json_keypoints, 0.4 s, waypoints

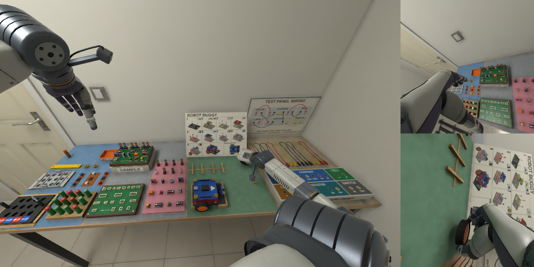R 421 -638 42, 16 -61 -77, 96 29 -3, 35, tips 15 11 124, 15 79 125, 6 43 67, -10 40 60, -21 41 54. L 613 -8 470, 0 0 -100, -100 0 0, 96, tips 15 12 123, 21 -106 124, 4 -106 125, -13 -107 122, -28 -104 102. Base. Camera 120 -54 666, 65 -50 -57, -61 -80 0
{"right": {"points": [401.5, -565.1, 135.2, 394.7, -646.4, 43.0, 447.5, -630.3, 41.5], "thumb": [15.4, 10.7, 124.4], "index": [15.3, 78.7, 125.2], "middle": [6.3, 43.2, 67.2], "ring": [-9.7, 40.1, 59.9], "little": [-21.2, 40.6, 54.1]}, "left": {"points": [612.9, -7.7, 589.6, 554.9, -7.8, 469.6, 670.9, -7.7, 469.5], "thumb": [15.1, 12.0, 123.1], "index": [21.1, -105.7, 124.2], "middle": [4.0, -106.2, 125.3], "ring": [-12.5, -106.9, 121.5], "little": [-28.1, -104.4, 102.2]}, "base": [0.0, 0.0, 0.000]}

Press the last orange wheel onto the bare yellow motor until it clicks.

{"right": {"points": [418.3, -534.7, 160.0, 416.3, -587.6, 50.3, 452.8, -569.6, 48.6], "thumb": [16.5, 32.0, 121.4], "index": [17.3, 57.1, 121.3], "middle": [6.3, 43.2, 64.6], "ring": [-9.7, 41.5, 56.7], "little": [-21.2, 41.2, 51.6]}, "left": {"points": [613.3, -7.3, 588.9, 555.2, -7.5, 468.9, 671.2, -7.4, 468.9]}, "base": [0.2, 0.4, 0.000]}
